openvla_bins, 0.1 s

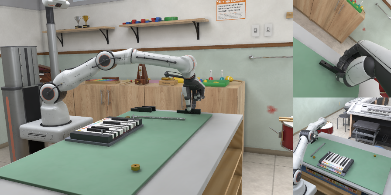R 247 58 1616, 5 98 18, 40 -18 90, 17, tips 21 49 177, 33 87 178, 9 86 178, -14 57 94, -30 55 84. Base. Camera 387, -4 -98 -17

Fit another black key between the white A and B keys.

128 128 128 128 128 128 19 128 129 128 128 127 128 128 127 128 128 128 128 128 128 128 128 128 128
